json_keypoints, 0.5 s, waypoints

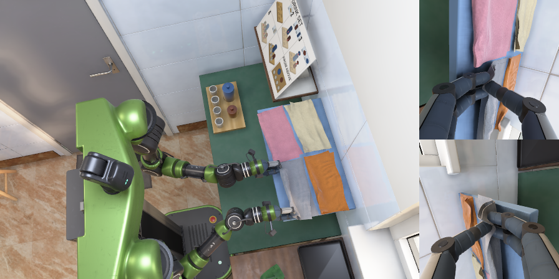R 547 -73 382, 82 -2 -57, -57 0 -82, 0, tips 0 -4 141, 12 6 144, -12 8 144. L 540 121 379, 81 6 -59, 59 4 81, 0, tips 0 3 141, 12 -8 145, -12 -7 144. Base. Camera 366 -329 1825, -6 40 -91, 98 -16 -13
{"right": {"points": [448.3, -71.0, 449.9, 552.6, -72.9, 389.7, 541.2, -72.8, 373.3], "thumb": [0.0, -4.1, 140.9], "index": [11.5, 6.2, 144.2], "middle": [-11.5, 7.5, 144.3]}, "left": {"points": [442.7, 114.6, 449.6, 545.4, 121.8, 387.2, 533.7, 121.0, 371.0], "thumb": [0.0, 2.8, 140.8], "index": [11.5, -7.6, 144.7], "middle": [-11.5, -7.1, 144.4]}, "base": [0.0, 0.0, 0.000]}

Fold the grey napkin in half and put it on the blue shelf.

{"right": {"points": [462.3, -76.9, 466.5, 568.0, -72.2, 408.9, 557.0, -72.6, 392.2], "thumb": [0.0, 11.3, 132.1], "index": [11.5, -7.7, 137.5], "middle": [-11.5, -7.3, 137.2]}, "left": {"points": [453.8, 114.4, 460.0, 556.4, 122.4, 397.5, 544.7, 121.6, 381.3], "thumb": [0.0, -11.6, 132.6], "index": [11.5, 7.3, 137.4], "middle": [-11.5, 7.8, 137.1]}, "base": [0.0, -0.1, 0.000]}
